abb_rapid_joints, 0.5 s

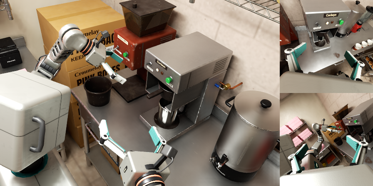R joints 76 52 -6 142 -95 72 36, 297 -118 558, 35 93 -7, 85 -35 -38, 144. L joints 84 49 -31 121 -140 123 -8, 526 240 435, 66 -38 -65, -49 -87 1, 144. Torso joints 332. Camera 17 -486 1092, 49 57 -66, 80 -60 6
T_ROB_R: MoveAbsJ [76.0,52.1,-6.4,142.5,-95.2,72.2,36.5], vmax, fine, tool0;
T_ROB_R: g_MoveTo 143.9;
T_ROB_L: MoveAbsJ [84.1,49.3,-31.4,121.1,-139.9,123.1,-8.1], vmax, fine, tool0;
T_ROB_L: g_MoveTo 143.7;
Set_torso [332.2];

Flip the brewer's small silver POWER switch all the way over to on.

Stop;
